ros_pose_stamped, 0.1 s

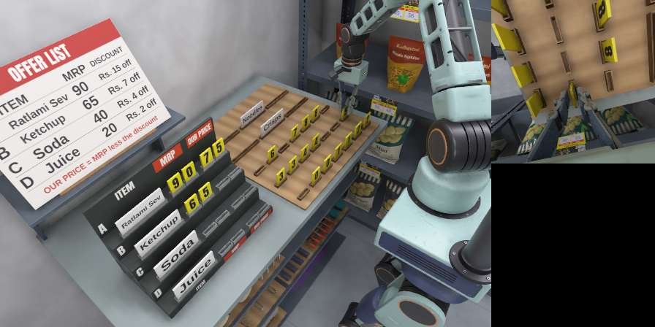R 452 -334 60, -1 0 -100, 100 2 -1, 19. Base. Camera -25 639 847, 52 -48 -70, -75 -66 -10
pose: {position: {x: 0.4517, y: -0.3336, z: 0.0601}, orientation: {x: -0.701, y: -0.713, z: 0.003, w: 0.002}}
gripper: {position: 0.0194}
base: {forward: 0.0000, left: 0.0000, turn_left: 0.000}

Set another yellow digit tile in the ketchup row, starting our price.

pose: {position: {x: 0.4517, y: -0.3336, z: 0.0561}, orientation: {x: -0.701, y: -0.713, z: 0.003, w: 0.002}}
gripper: {position: 0.0000}
base: {forward: 0.0001, left: 0.0000, turn_left: 0.000}
